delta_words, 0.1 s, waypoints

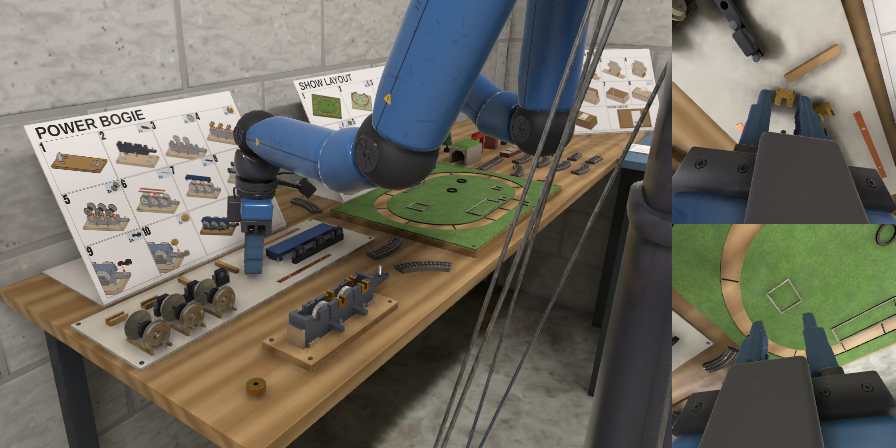R 181 343 1190, 0 100 0, 88 0 47, 40. L -142 435 902, -9 100 -2, -18 0 98, 29. Base. Camera 460, 0 37 93, 100 0 0

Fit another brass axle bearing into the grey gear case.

R near 1 L down 3 tipaway 0 close 14 B500500500
